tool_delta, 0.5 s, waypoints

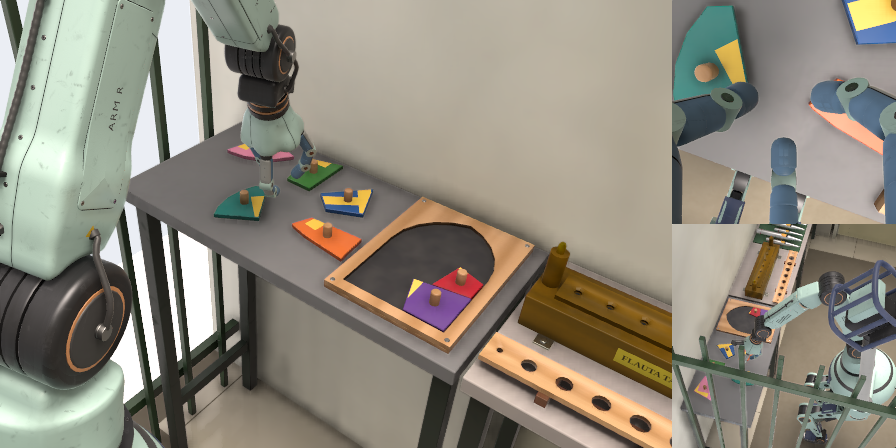R -58 587 915, 8 95 29, 75 13 -65, 38, tips 0 -27 147, 24 14 146, -24 14 146. Base. Camera 678, 3 60 80, 100 -6 0

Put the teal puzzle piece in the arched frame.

R477435525508500501501i499499500m500500500
